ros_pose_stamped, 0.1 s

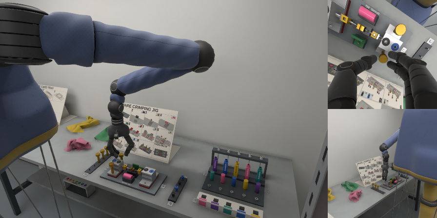R 492 -158 900, 0 0 -100, -42 91 0, 27, tips 0 -26 176, 15 24 178, -15 24 178. Base. Camera -276 -783 1543, 83 40 -38, 42 -91 -3
pose: {position: {x: 0.4924, y: -0.1580, z: 0.8996}, orientation: {x: 0.213, y: -0.977, z: 0.001, w: 0.001}}
gripper: {position: 0.0270}
thumb: {thumb_x: 0.0000, thumb_y: -0.0255, thumb_z: 0.1761}
index: {index_x: 0.0152, index_y: 0.0239, index_z: 0.1776}
middle: {middle_x: -0.0152, middle_y: 0.0240, middle_z: 0.1779}
base: {forward: 0.0000, left: 0.0000, turn_left: 0.000}

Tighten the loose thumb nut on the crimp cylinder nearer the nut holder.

pose: {position: {x: 0.4928, y: -0.1570, z: 0.9004}, orientation: {x: 0.416, y: -0.909, z: 0.001, w: 0.001}}
gripper: {position: 0.0267}
thumb: {thumb_x: 0.0000, thumb_y: -0.0247, thumb_z: 0.1760}
index: {index_x: 0.0152, index_y: 0.0235, index_z: 0.1775}
middle: {middle_x: -0.0152, middle_y: 0.0242, middle_z: 0.1778}
